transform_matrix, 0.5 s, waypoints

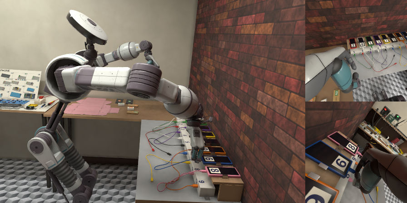R 712 -320 103, -5 6 -100, -1 -100 -6, 0, tips 24 47 132, 28 69 133, 9 55 85. L 474 446 385, -33 -45 -83, -91 -8 40, 3, tips 24 -41 132, 27 -75 134, 9 -54 92. Base. Camera 434 -1366 707, 4 96 -28, 100 -3 6
right matrix: 0.999 -0.013 -0.045 0.712 -0.010 -0.998 0.059 -0.320 -0.046 -0.058 -0.997 0.103; gripper: 0.000; thumb: 0.024 0.047 0.132; index: 0.028 0.069 0.133; middle: 0.009 0.055 0.085
left matrix: 0.248 -0.911 -0.329 0.474 -0.888 -0.078 -0.454 0.446 0.388 0.405 -0.828 0.385; gripper: 0.003; thumb: 0.024 -0.041 0.132; index: 0.027 -0.075 0.134; middle: 0.009 -0.054 0.092
base: 0.000 0.000 0.000

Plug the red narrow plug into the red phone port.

right matrix: 0.999 -0.013 -0.049 0.696 -0.010 -0.998 0.058 -0.323 -0.049 -0.058 -0.997 0.125; gripper: 0.010; thumb: 0.024 0.036 0.134; index: 0.026 0.080 0.135; middle: 0.009 0.055 0.093
left matrix: 0.257 -0.933 -0.252 0.531 -0.919 -0.155 -0.362 0.348 0.299 0.325 -0.897 0.297; thumb: 0.025 -0.042 0.133; index: 0.026 -0.075 0.136; middle: 0.009 -0.055 0.093
